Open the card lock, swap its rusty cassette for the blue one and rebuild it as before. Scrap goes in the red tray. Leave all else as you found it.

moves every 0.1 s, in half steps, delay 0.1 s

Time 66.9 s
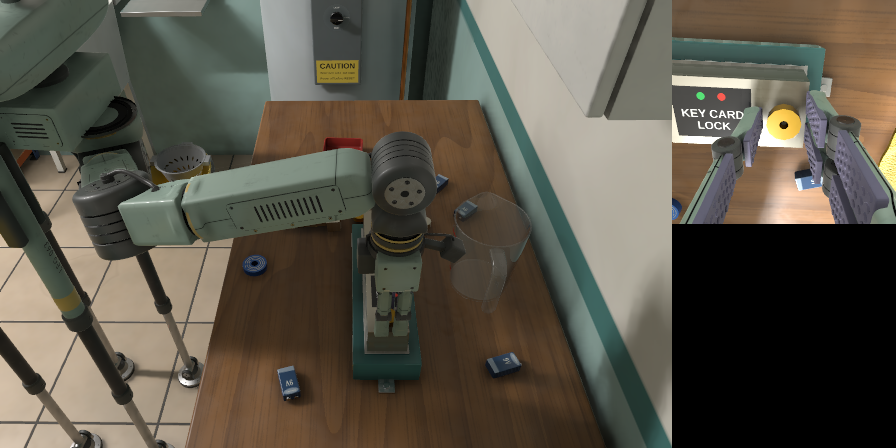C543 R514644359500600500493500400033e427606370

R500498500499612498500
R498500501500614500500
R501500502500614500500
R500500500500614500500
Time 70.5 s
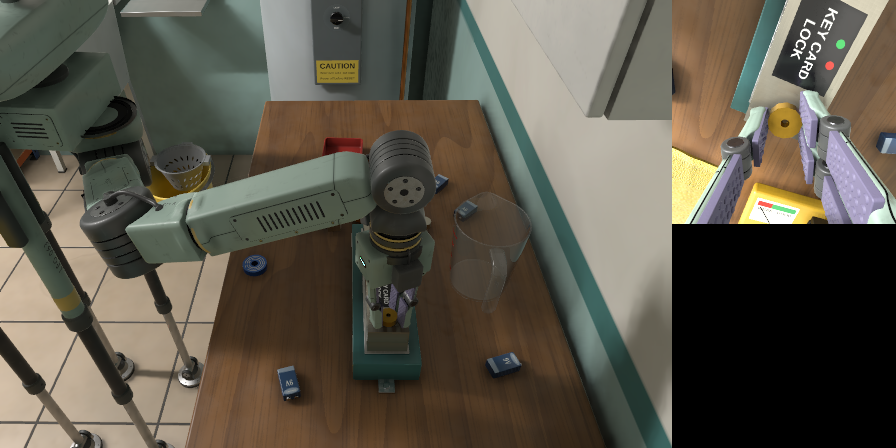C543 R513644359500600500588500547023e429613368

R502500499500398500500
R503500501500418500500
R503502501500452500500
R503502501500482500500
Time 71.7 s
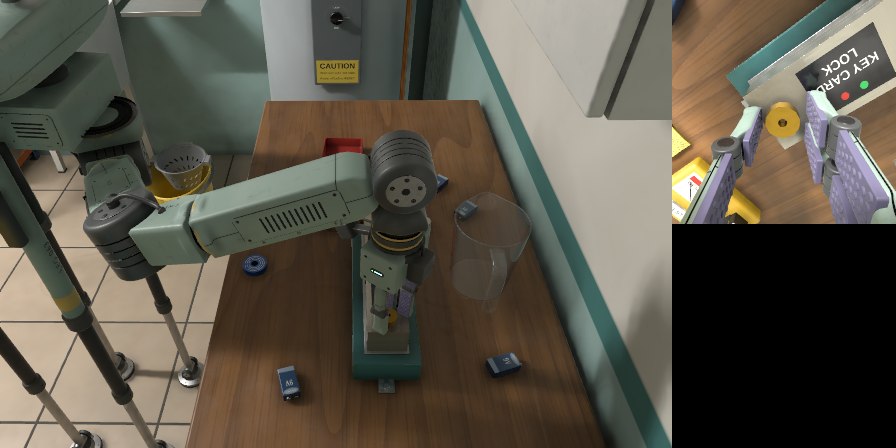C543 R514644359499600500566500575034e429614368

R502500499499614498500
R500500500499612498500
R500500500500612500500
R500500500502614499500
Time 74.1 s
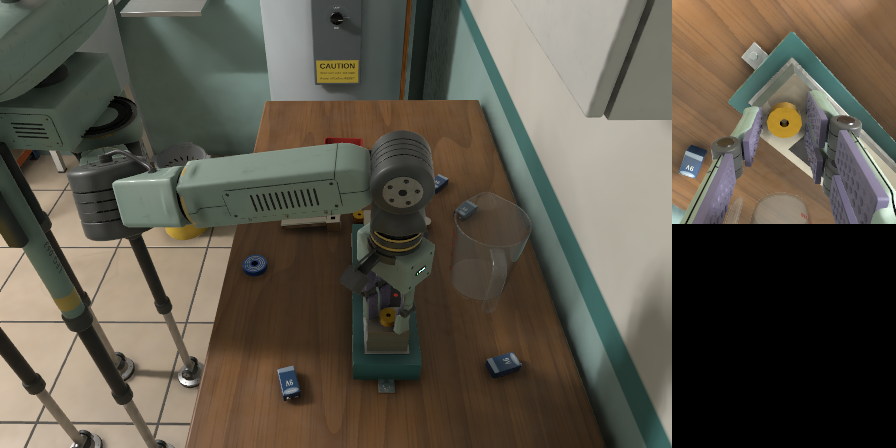C543 R514644359500600500436500576033e426601372

R500500500500446500500
R500500500500408500500
R500500500500390500500
R500500500500386500496
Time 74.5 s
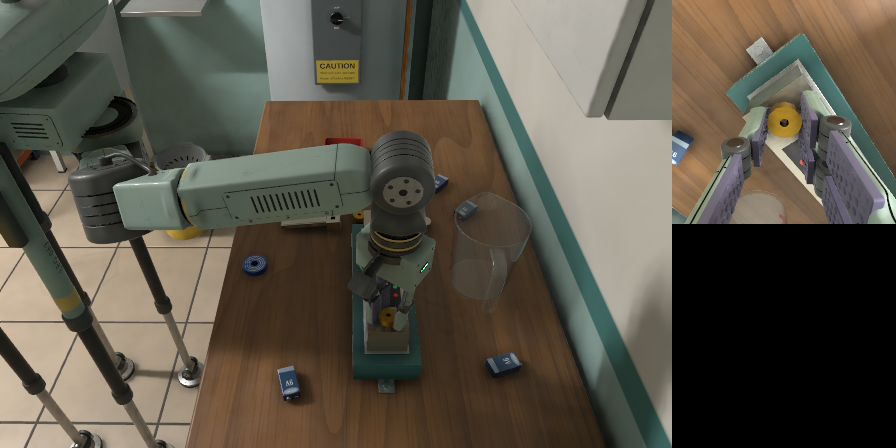C543 R514644359500600500414500552024e426603372

R499500498500386500500
R499500498500386500500
R501500497500386500500
R501500497500388500500
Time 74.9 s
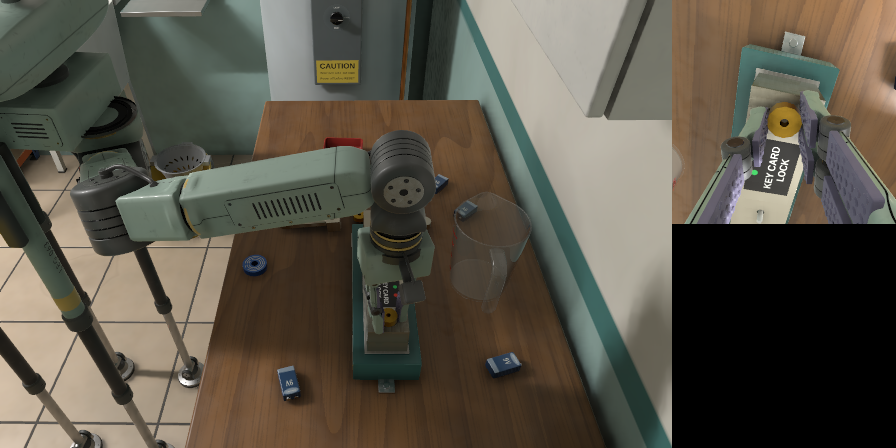C543 R514644360500600500405500470023e427606370

R501500497499386498500
R502500499499386498500
R502500499499388498500
R502500499500388500500
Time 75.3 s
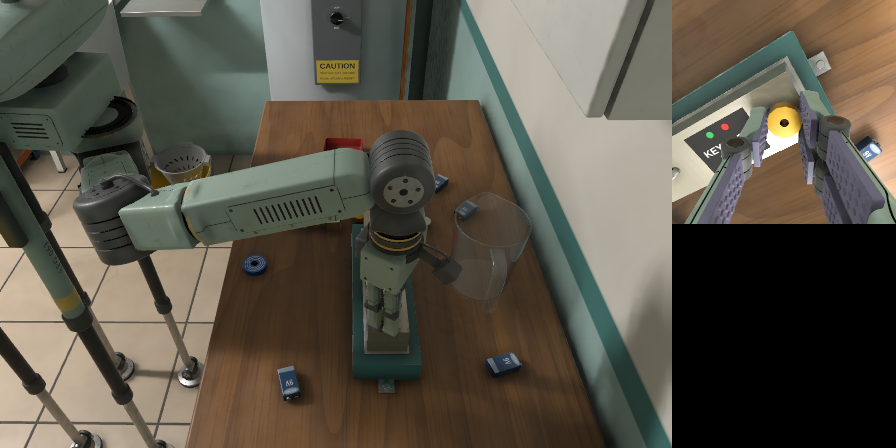C543 R513644359500600500458500409023e427609369

R502500499500388500500
R502500499500386500500
R502500499502388499500
R502500499502388499500
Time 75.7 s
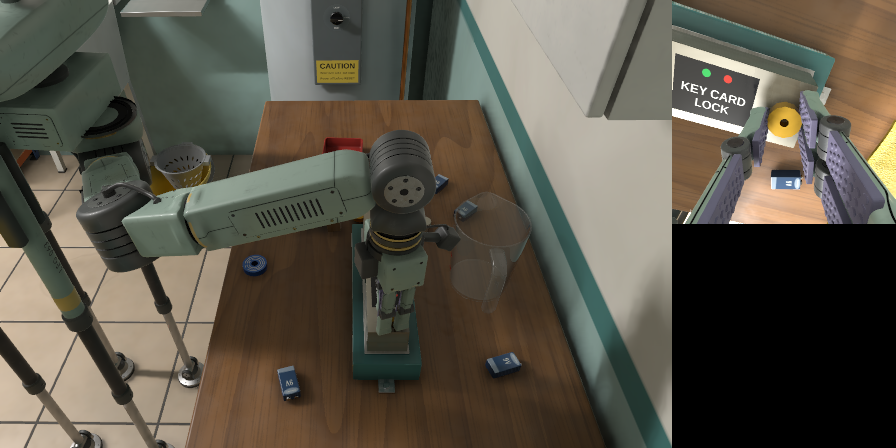C543 R513644359499600500538500408023e428611369

R502500499500388500500
R503500501499386498500
R503500501500386500500e496498501
R503500501500386500500
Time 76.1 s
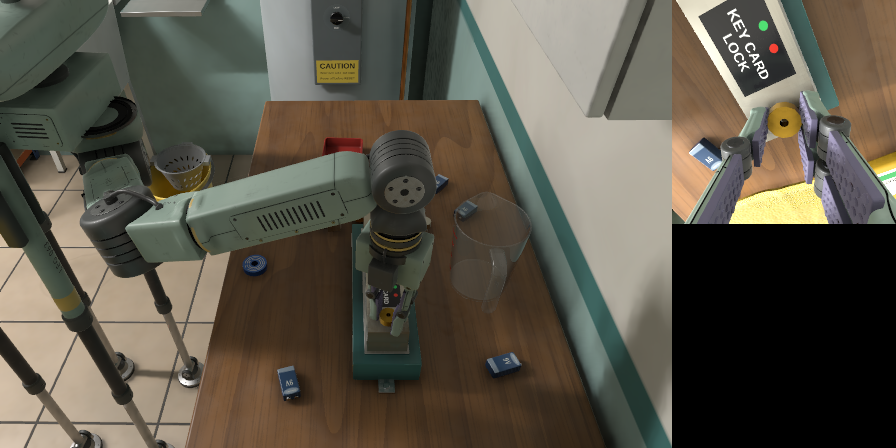C543 R513644359500600500594500466023e429613368

R503500501500384500500
R502500499502386499500
R501500502502386499500
R501500502500388500500
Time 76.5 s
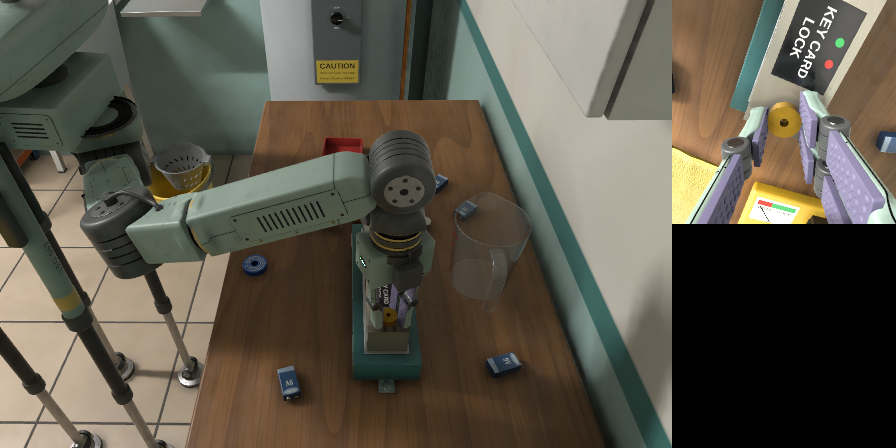C543 R514644359500600500588500547023e429613368

R501500502500400500500
R500500500500416500500
R500500500500450500500
hold
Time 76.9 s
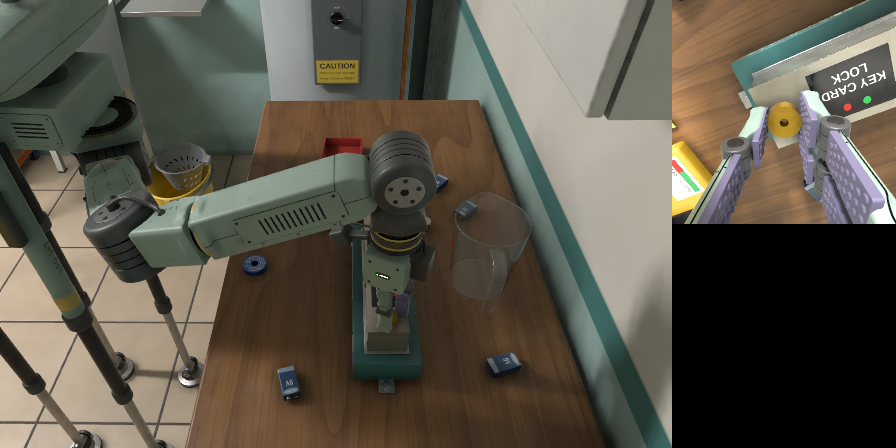C543 R514644359500600500534500594023e429614368

hold
hold
R500500500500514500510
R500500500500532500500
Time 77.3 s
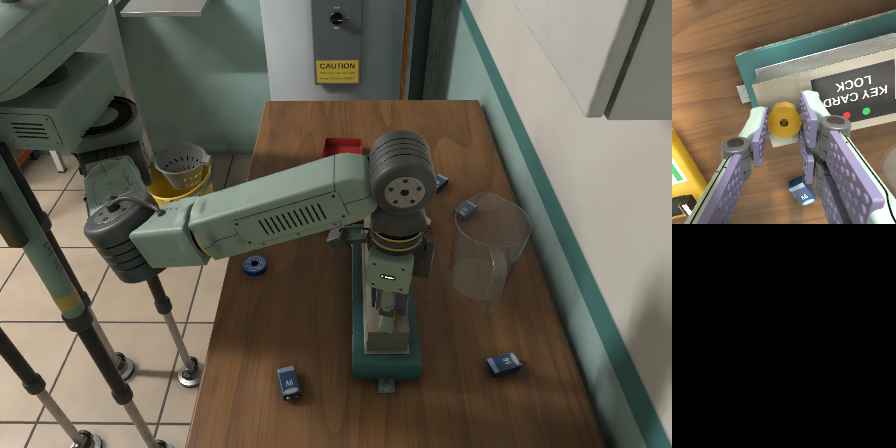C543 R514644359500600500527500596023e430615368

R500500500500564500500
R500500500500596500500
R500500500500610500500
R500500500500614500500
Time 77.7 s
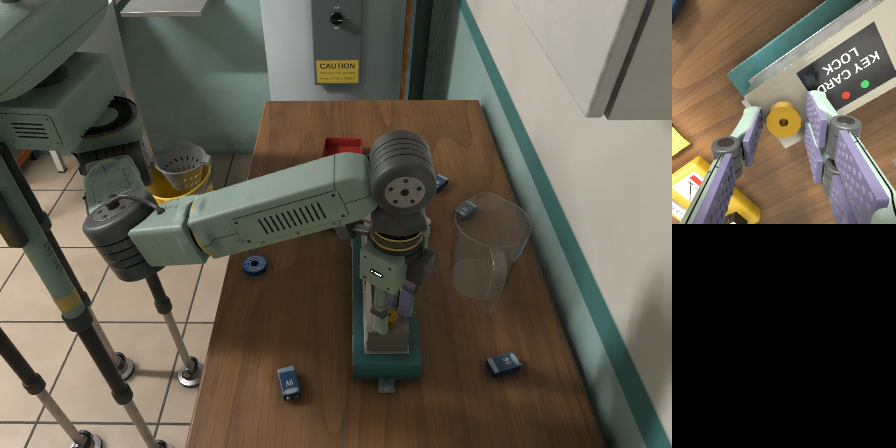C543 R514644359500600500565500576033e429614368

R500500500500616500500
R500498500500614500500
R500500500500614500500
R498500501500614500500
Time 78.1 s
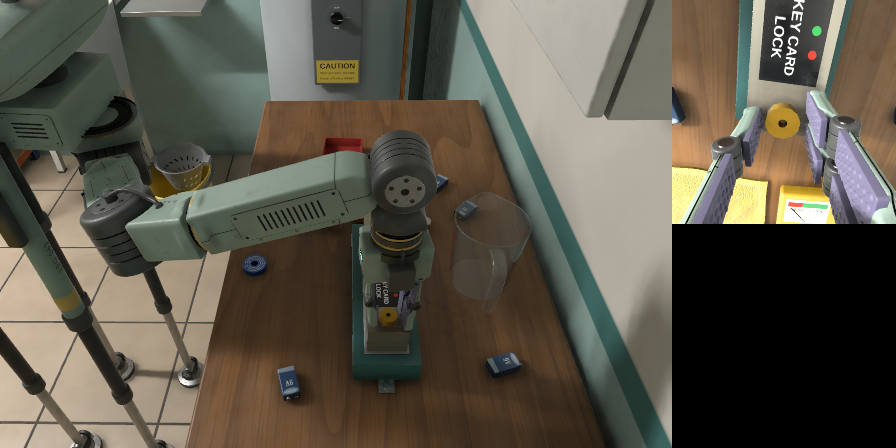C543 R514644359500600500600500502033e429612369

R498500501500614500500
R500500500500614500500
R502500499500612500500
R500500500500612500500
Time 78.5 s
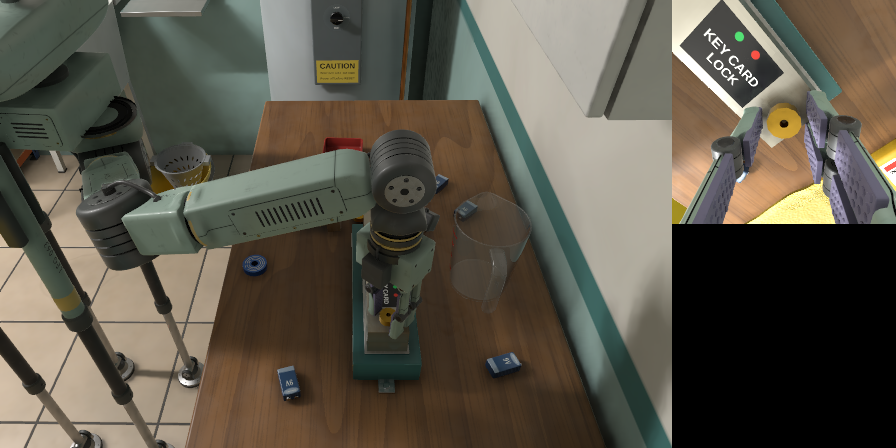C543 R514644359500600500568500427033e428610369

R500500500500614500500
R500498500499614498500
R500500500499612498500
R500500500500612500500
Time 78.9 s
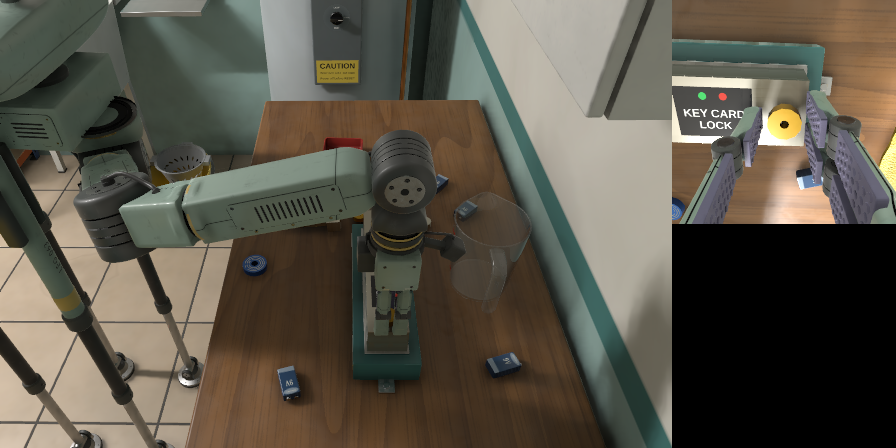C543 R514644359500600500491500400033e427607370

R500500500500614500500
R500500500500612500500
R498500501500614500500
R500498500500612500500
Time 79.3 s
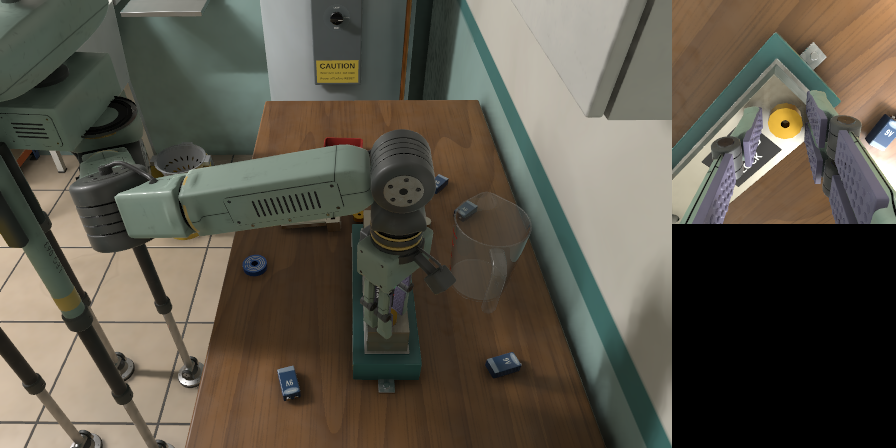C543 R514644359500600500421500439033e427604371

R500500500500614500500
R500500500500612500500e499494503
R500500500500614500500
R500500500500608500500
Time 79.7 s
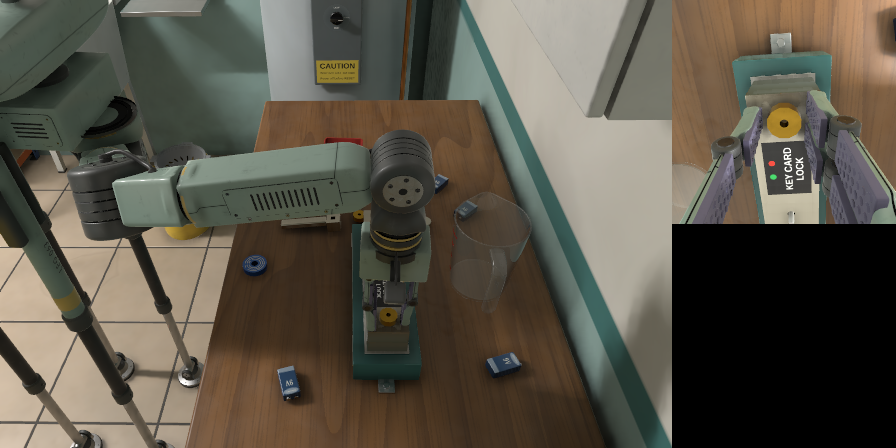C543 R514644359500600500402500518033e426601372

R500500500500594500500e501494504
R500500500500574500487e498514494
R500500500500534500500
R500500500500492500500
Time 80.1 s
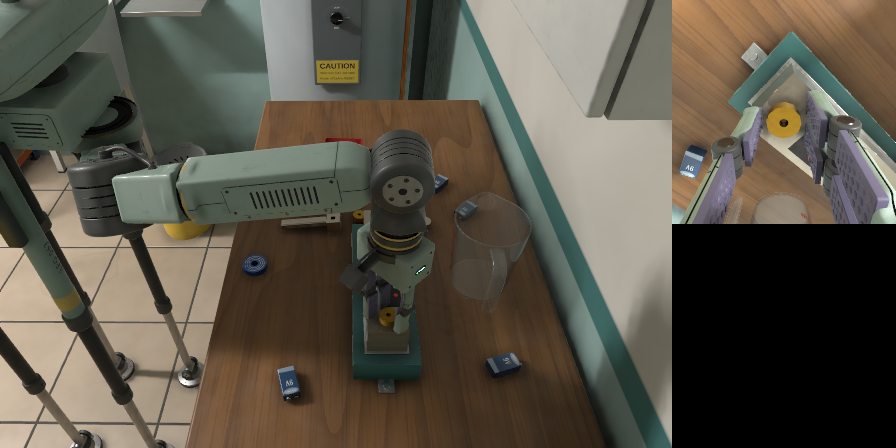C543 R514644359500600500436500577033e426601372

R500500500500446500500
R500500500500408500500
R501500502500390500500
R501500502500386500496
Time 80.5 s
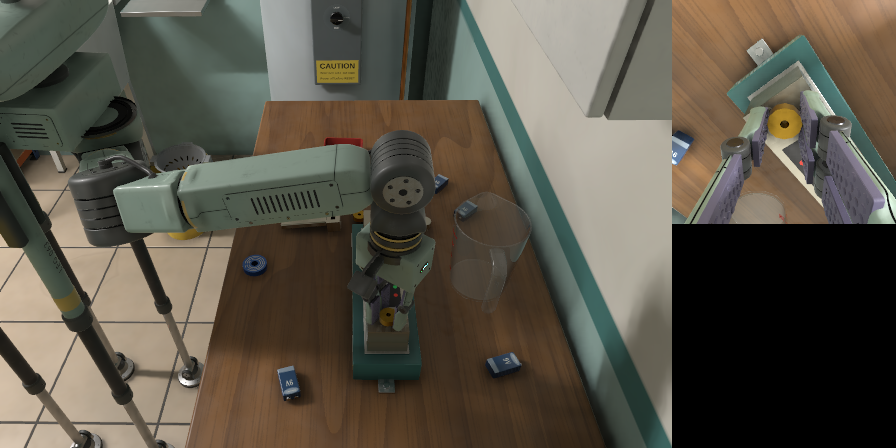C543 R514644359500600500414500551024e426603371

R501500502500386500500
R500500500500386500500
R500500500502386499500
R500500500500386500500
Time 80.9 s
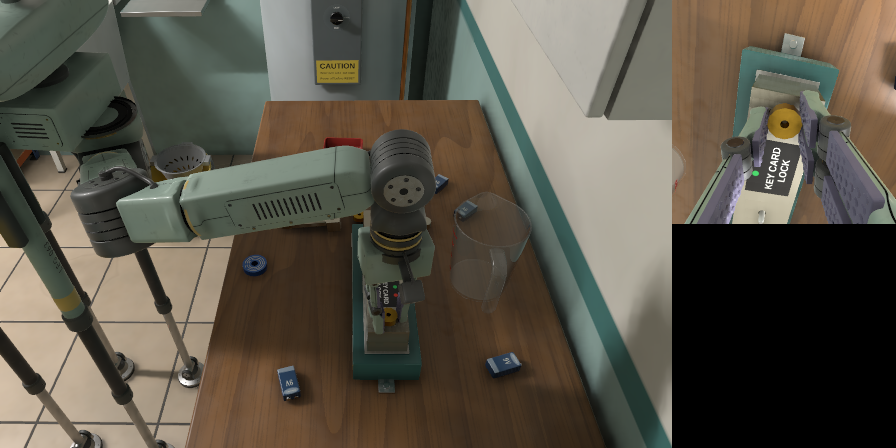C543 R514644359500600500404500471023e427606370

R500500500500388500500
R500500500500388500500
R500500500500388500500
R500500500500388500500
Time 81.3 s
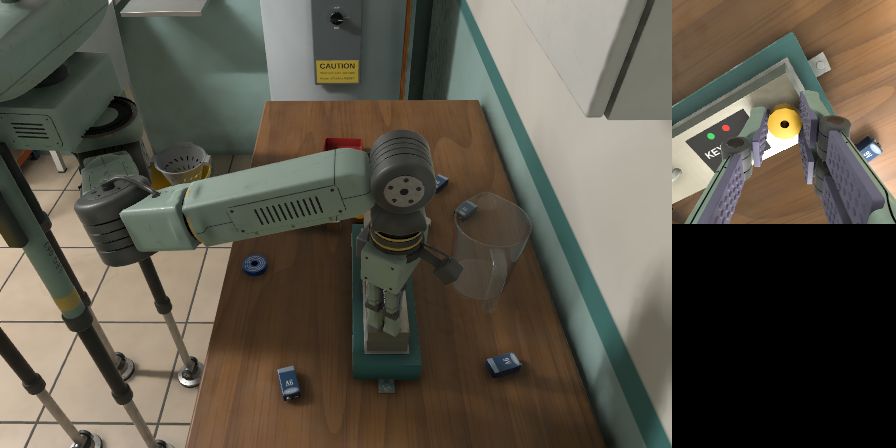C543 R514644359500600500458500409023e428609369

R500500500500388500500
R500500500500386500500
R499500498500388500500
R499500498500386500500
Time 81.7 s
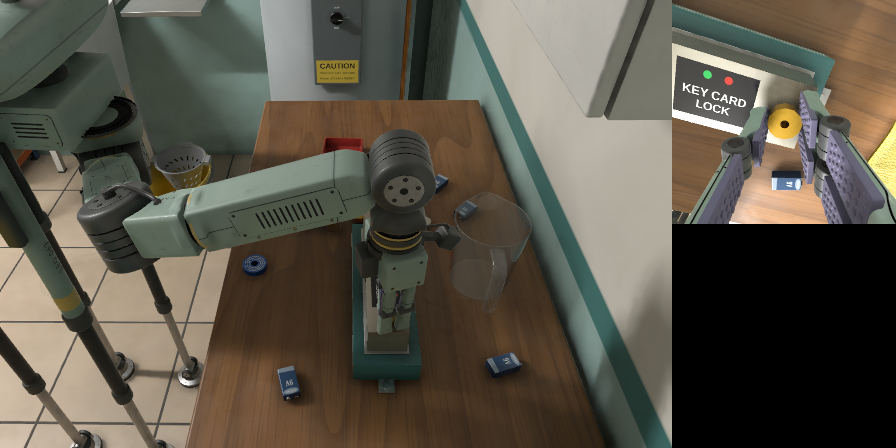C543 R514644359500600500538500407023e428611369

R501500497500388500500
R502500499500388500500e503500501
R502500499500386500500e499492503
R502500499500384500500
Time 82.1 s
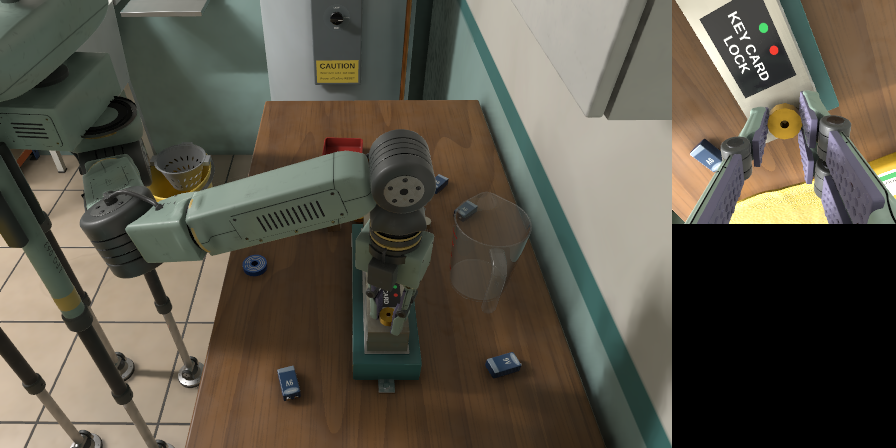C543 R513644359500600500594500466023e429612368

R502500499500386500500
R502500499500386500500
R502500499500388500500
R502500499500388500500
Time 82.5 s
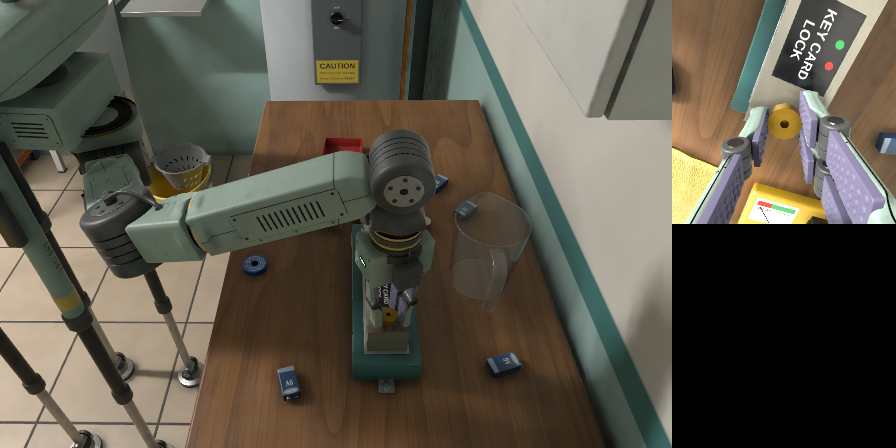C543 R513644359500600500588500547023e429613368

R502500499500400500500
R502500499500416500500
R502500499499448498500
hold
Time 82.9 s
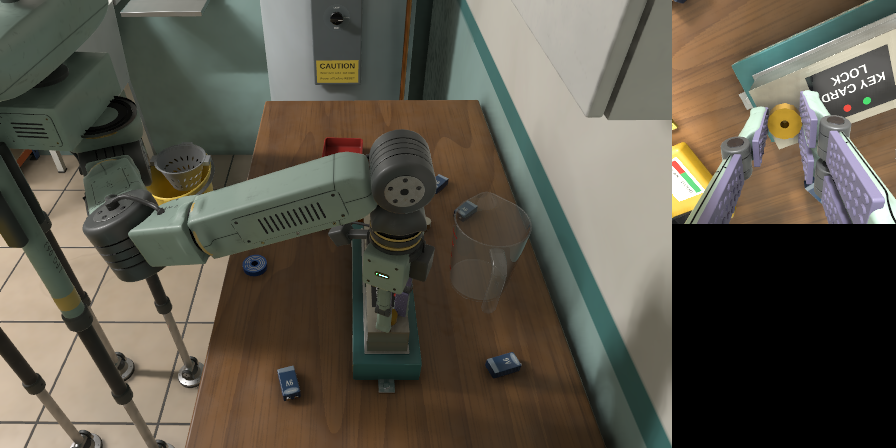C543 R513644359499600500535500594023e429614368

hold
hold
R503500501500514500510
R503500501500534500500
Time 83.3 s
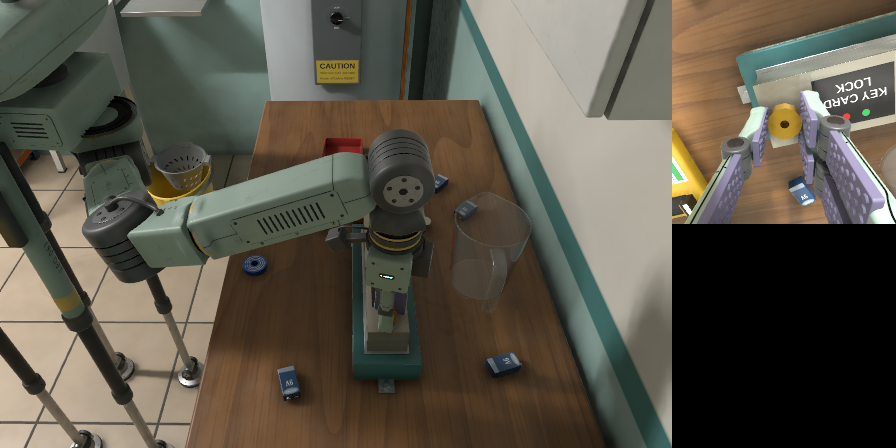C543 R513644359500600500526500596023e429614368

R503500501500566500500
R500500500500596500500
R500500500500612500500
R500500500500614500500
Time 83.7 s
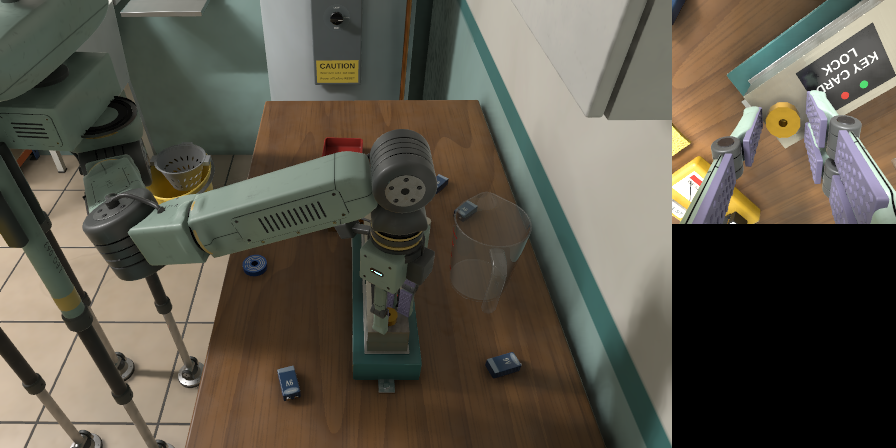C543 R514644359500600500566500576034e429613368

R500500500500612500500
R500500500500612500500
R500500500500612500500
R500500500500614500500
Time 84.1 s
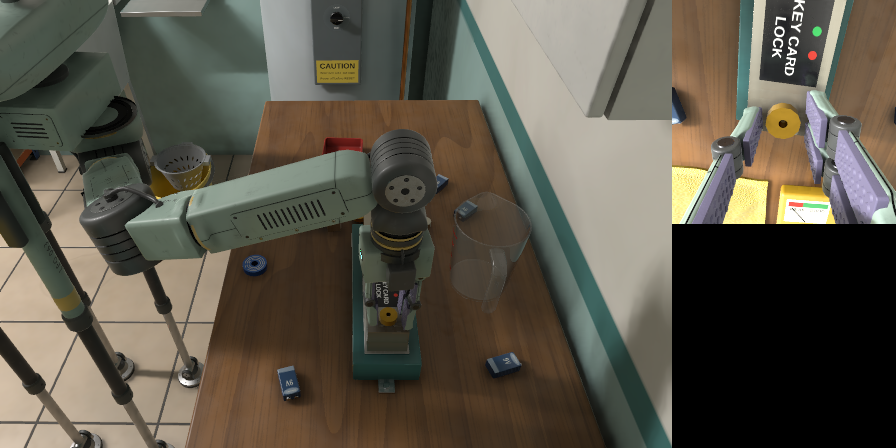C543 R514644359500600500600500502033e429611369

R500498500500614500500
R499498498499612498500
R500500500499612498500
R498502501500614500500
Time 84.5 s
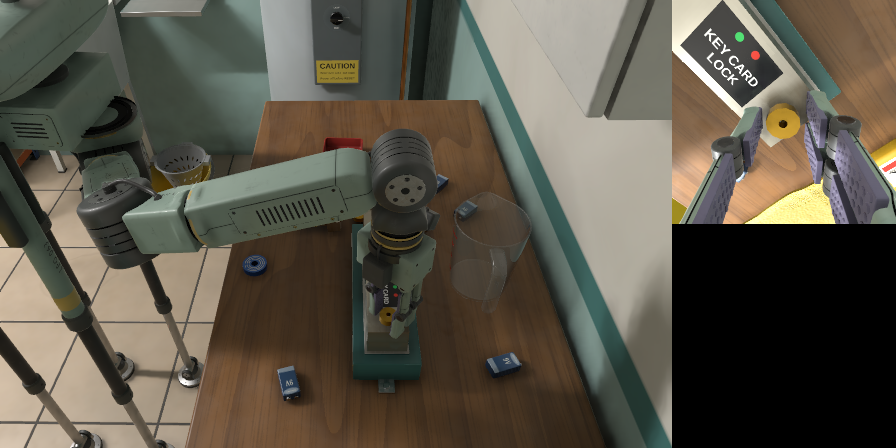C543 R514644359500600500569500428033e428609369

R500500500500612500500
R500498500500614500500
R500500500500612500500
R500500500502614499500
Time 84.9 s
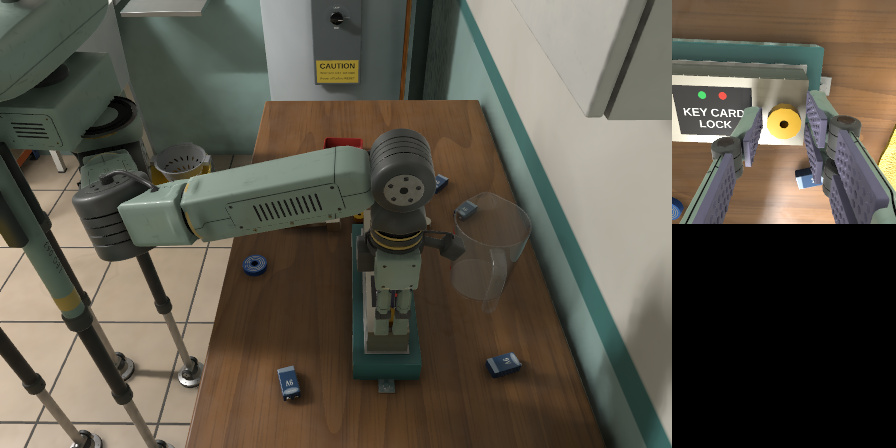C543 R514644359500600500492500400033e427607370

R500500500500614500500
R500500500500612500500
R500500500500612500500
R500500500500614500500
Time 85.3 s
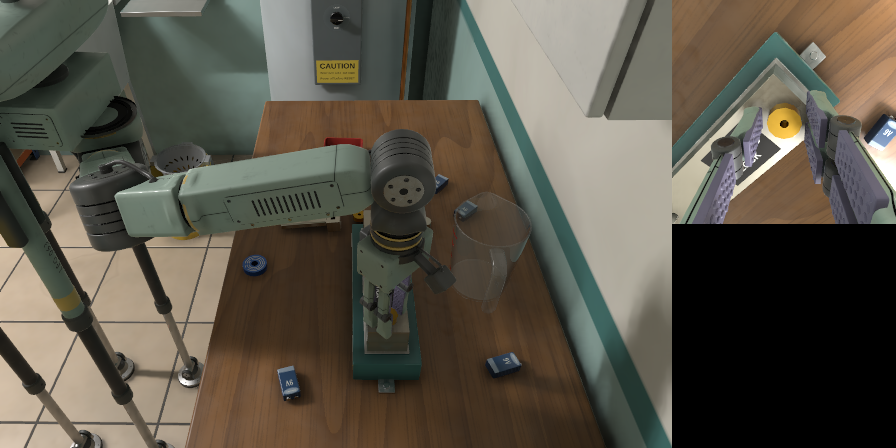C543 R514644359500600500421500439033e427604371

R500500500500612500500
R500500500500612500500e499494503
R500498500500612500500e500502500
R500500500500610500500
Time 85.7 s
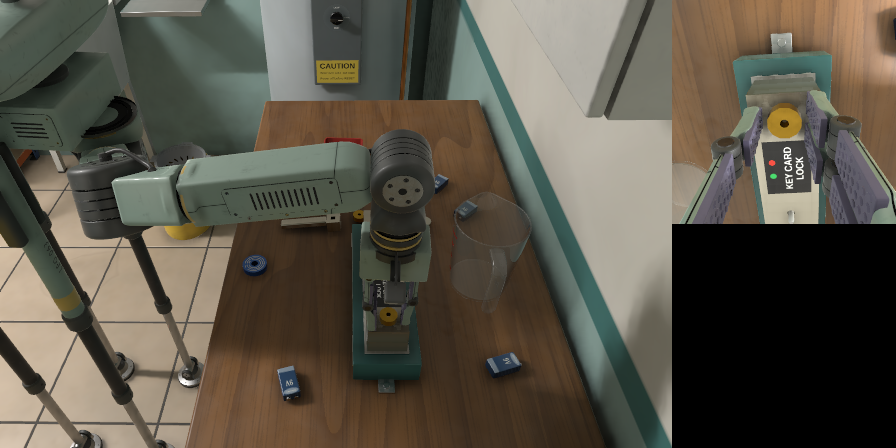C543 R514644359500600500402500518033e426601372

R500500500500594500500
R500500500500572500487
R500500500500534500500
R500500500500494500500
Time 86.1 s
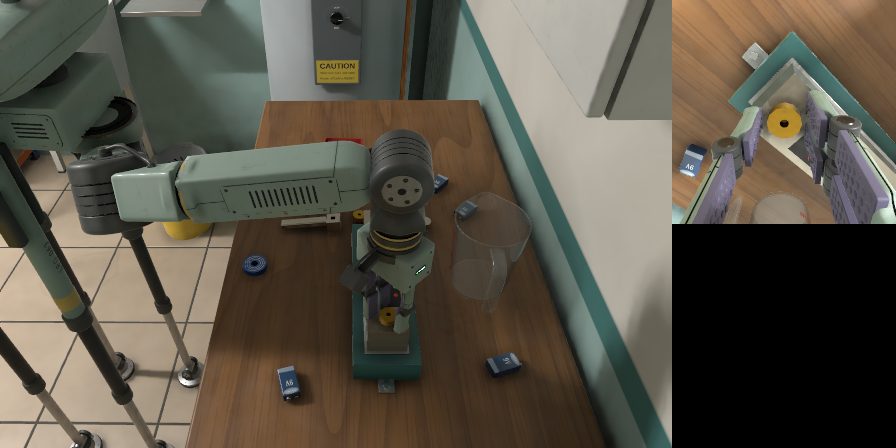C543 R514644359500600500435500576033e426600373

R500500500500446500500
R500500500500408500500
R500500500500390500500
R500500500500386500496
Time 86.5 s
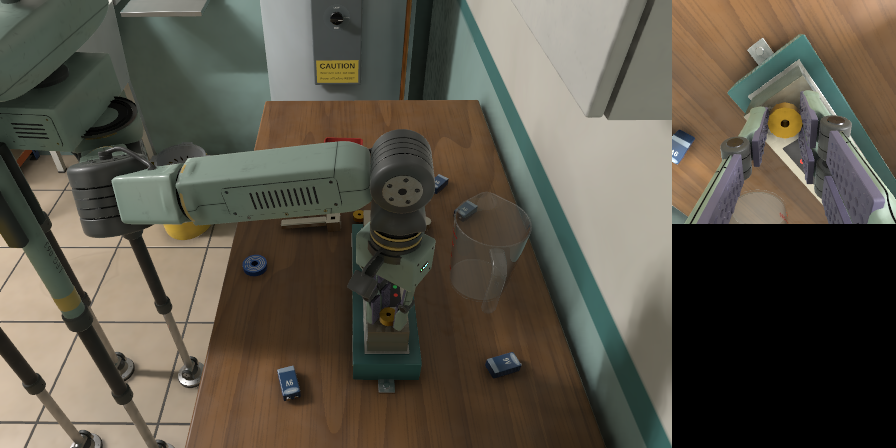C543 R514644359500600500414500552024e426601372

R500500500500388500500
R500500500500386500500
R500500500500386500500
R500500500500384500500
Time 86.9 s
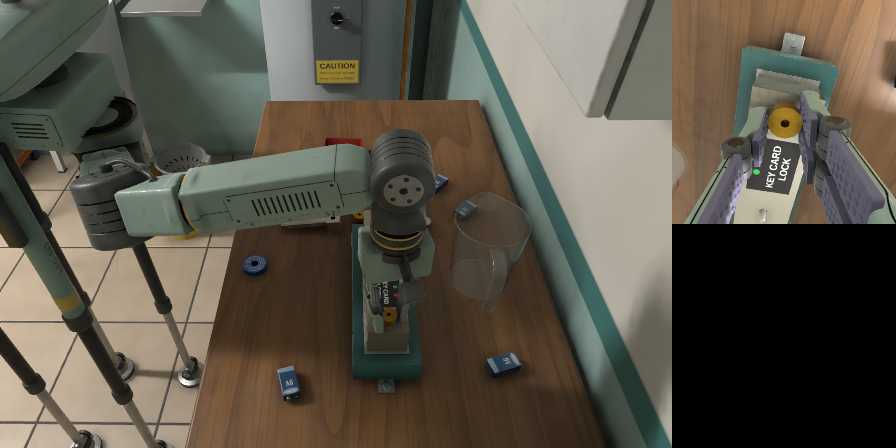C543 R514644359500600500404500472023e427604371

R500500500500386500500
R499500498500388500500
R499500498500388500500
R499500498500386500500
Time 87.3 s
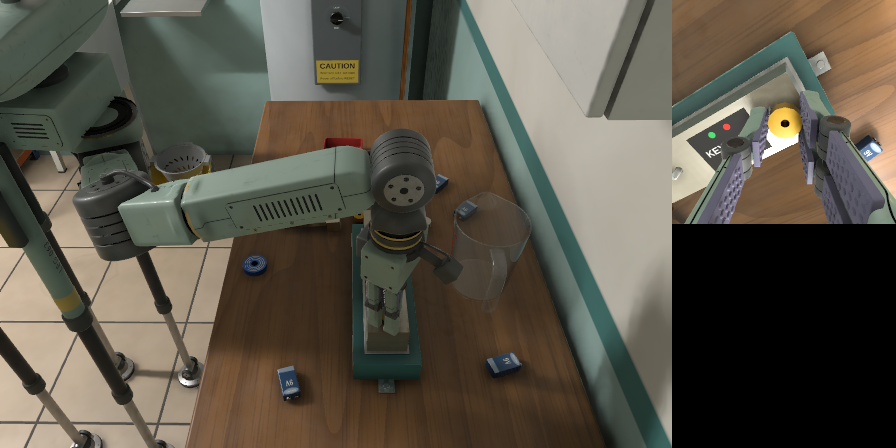C543 R514644360500600500457500410023e427607370

R501500497500388500500
R501500497500386500500
R501500497499386498500
R502500499499386498500
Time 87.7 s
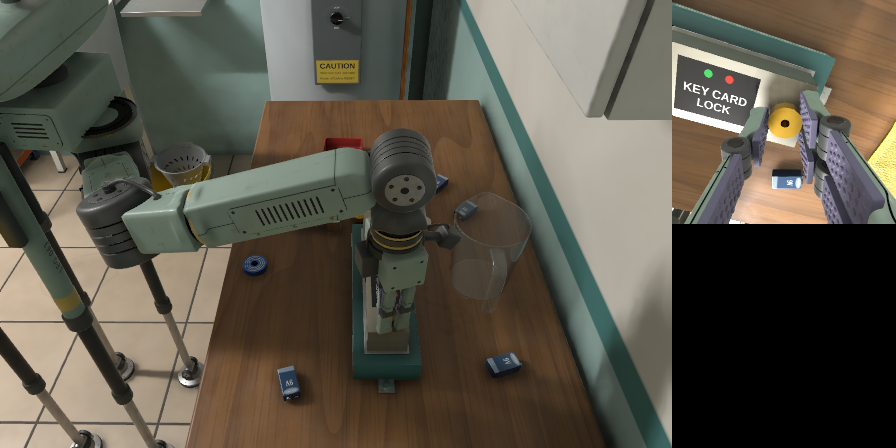C543 R513644360499600500538500408023e428610369

R502500499500386500500
R502500499500386500500
R502500499500384500500
R502500499500386500500
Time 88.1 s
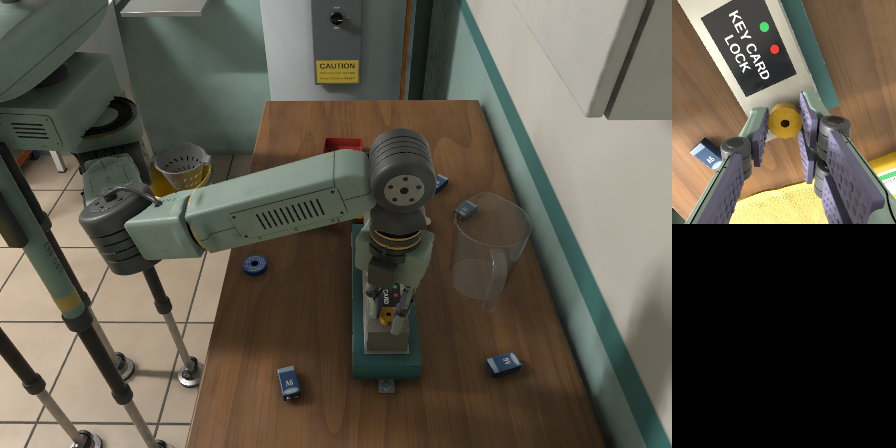C543 R513644359500600500594500466023e429612368

R502500499500388500500e496496501
R502500499500388500500
R502500499500386500500
R502500499500390500500
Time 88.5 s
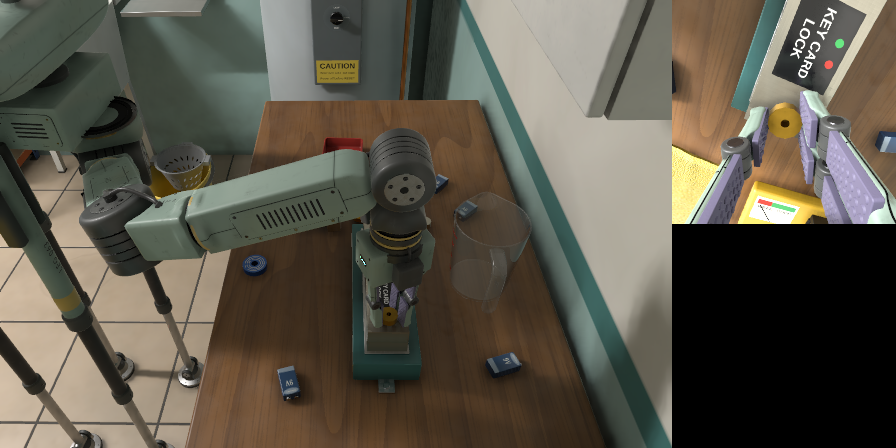C543 R513643359500600500588500547023e429612368

R503498501500408500500
R501498502500432500500
R501498502500454500500
R500496500500472500500
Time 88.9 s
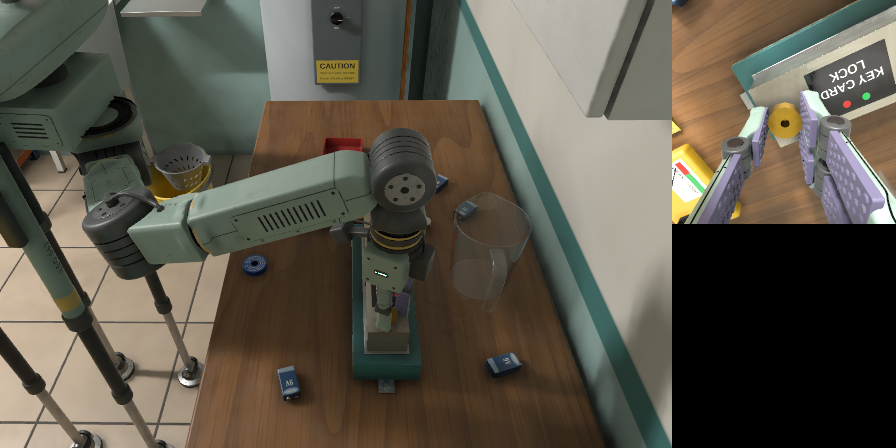C543 R514643359500600500540500592023e429613368

R500498500500486500500
hold
R500500500
hold
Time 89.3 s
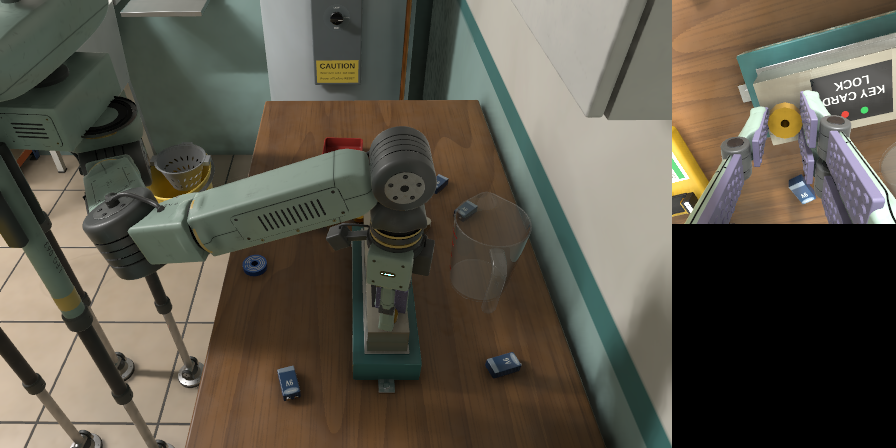C543 R514643359500600500527500596023e429613368

R500496500
R500484500
R499470498502502499500
R493470485500516500500
R484480469500536500500
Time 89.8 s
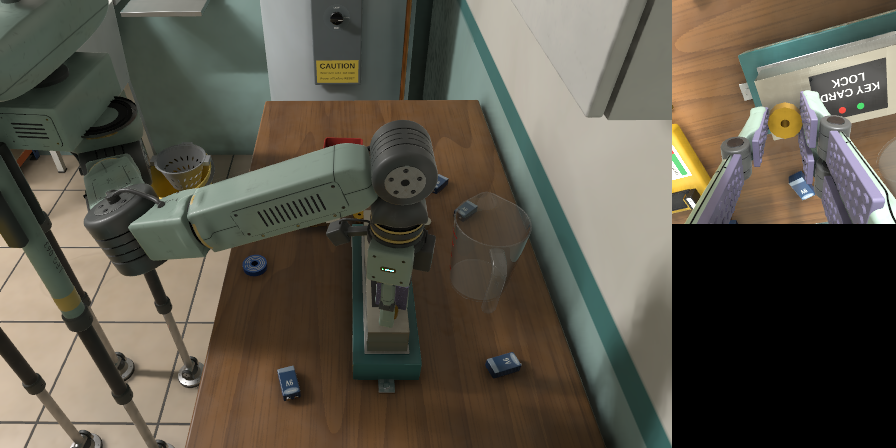C543 R514640359500600500527500596023e430612369

R474506449500558500500
R467530433500576500500
R466556431500588500500
R472572442500590500500
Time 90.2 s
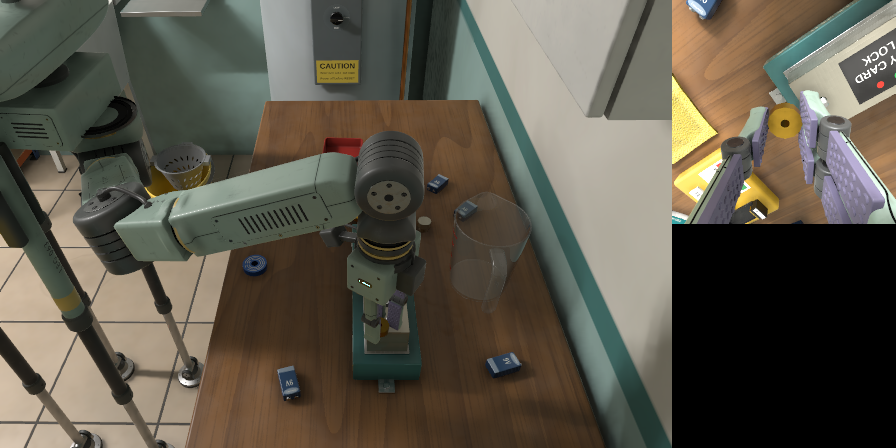C543 R509640349500600500563500578023e426612367

R478582455500590500500
R481586464500588500500
R486578475500572500500
R493564483500550500500
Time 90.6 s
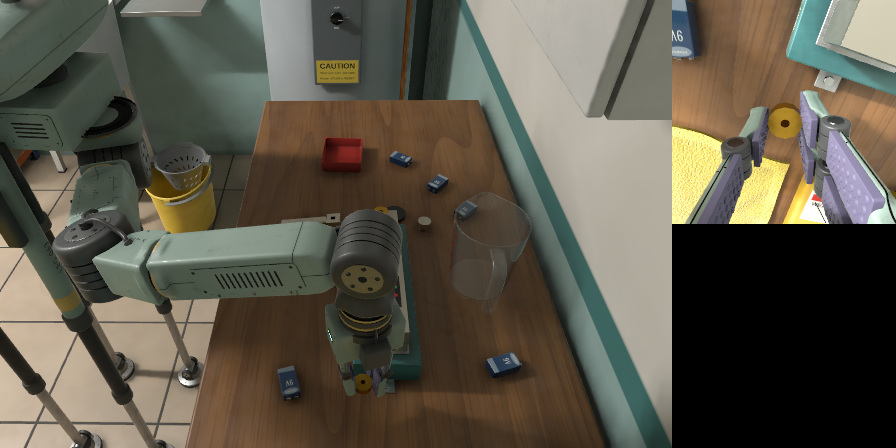C543 R503657339500600500597500522023e419619362

R498546492500528500500
R499528498
R501512502
hold
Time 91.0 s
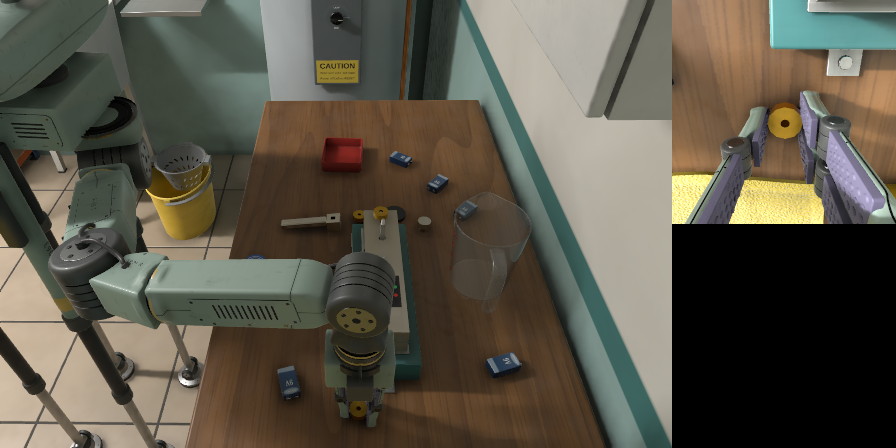C543 R502668336500600500600500499023e417624360

hold
hold
R500500500500500500512
hold
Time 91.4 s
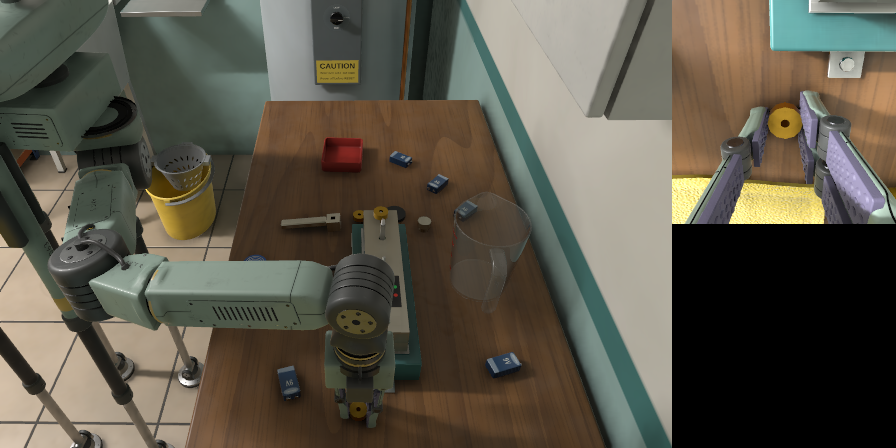C543 R502668337500600500600500499024e417624360

hold
hold
R500490500
R500472500
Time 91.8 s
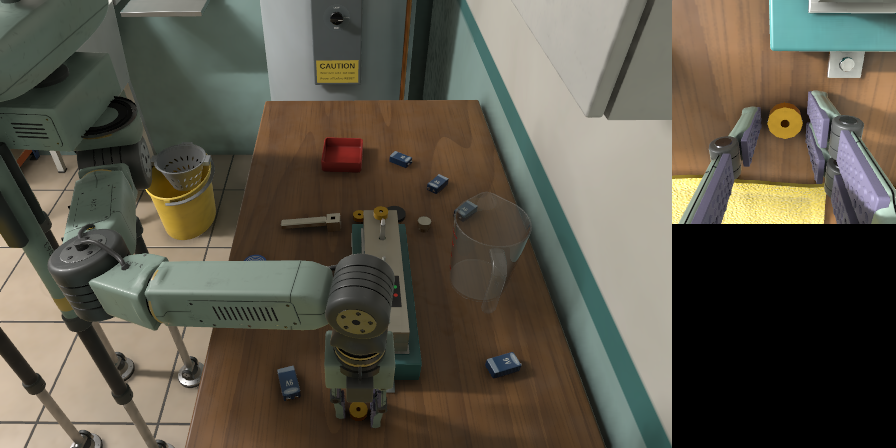C543 R502668337500600500600500499036e417624360

R500452506500516500500
R503438518500542500500
R506430534498570501500
R508430548500590500500
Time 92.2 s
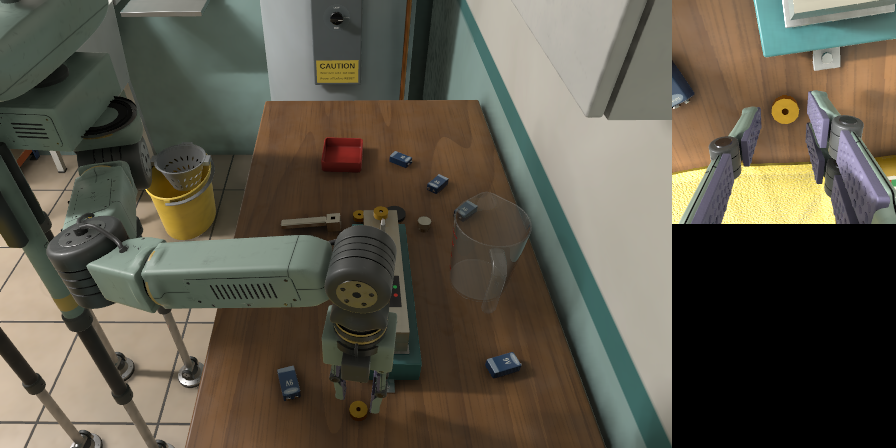C543 R503657339500600500598500478036e418620362

R508430558500600500500
R509434562500602500500
R511442570500604500500e506450521
R513452576502604499500e505450524
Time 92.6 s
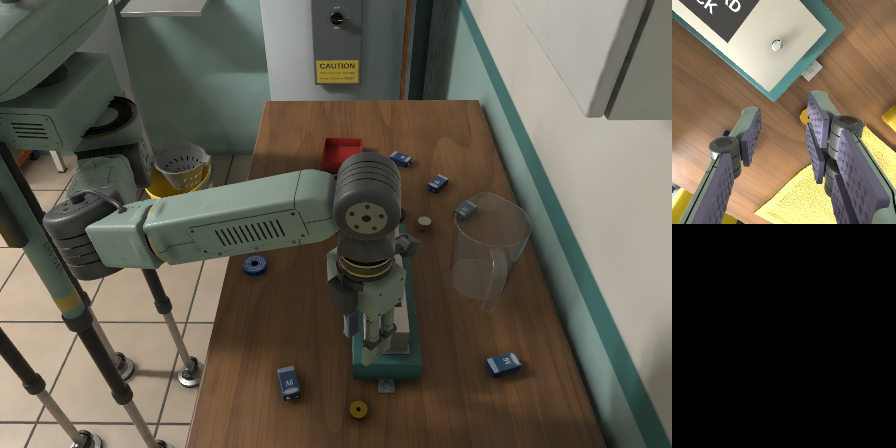C543 R505643352500600499558499419036e419610365

R512462578502602499500e506460521
R513470582500602500500e506464521
R514476586500604500500e508462525
R514482588502604499500e513472521
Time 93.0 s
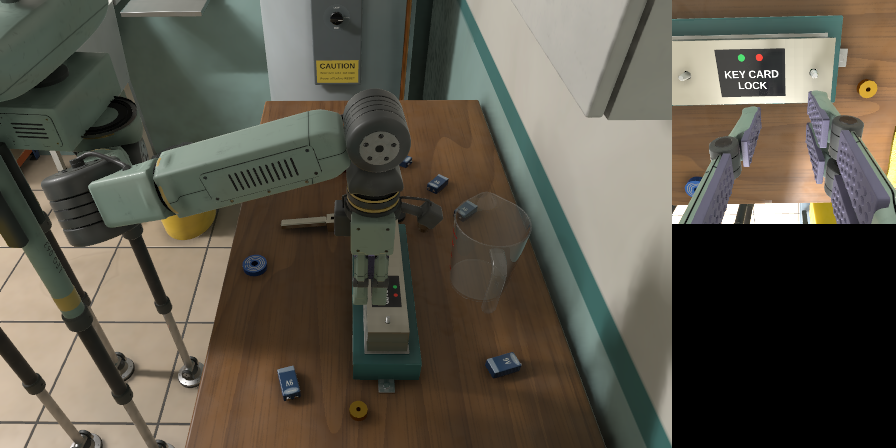C543 R507635369500600499487499401036e420601370

R513484588502604499500e518484517
R514484588502602499500e525496513
R514486588502602499500e528496515
R513488588502602499500e530496516
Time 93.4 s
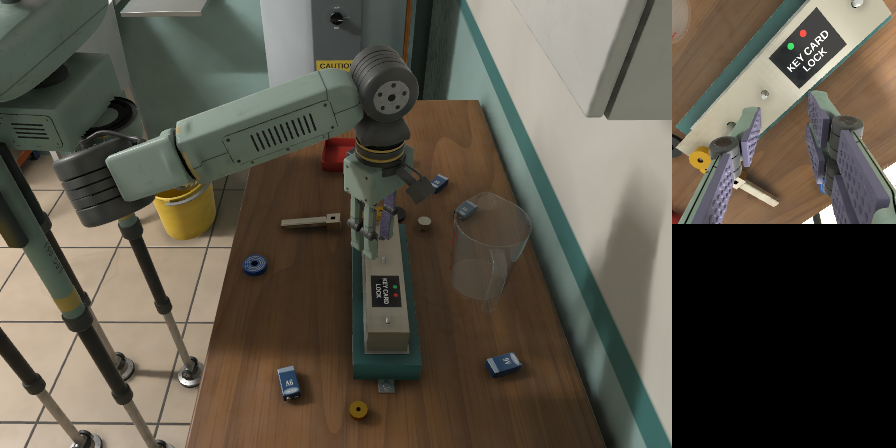C543 R510631388500600500423500437036e424596374

R513494590502604499500e533498517
R514502588501602502500e533500519
R513516582501602502500e536510514
R510534568500596500500e525514507
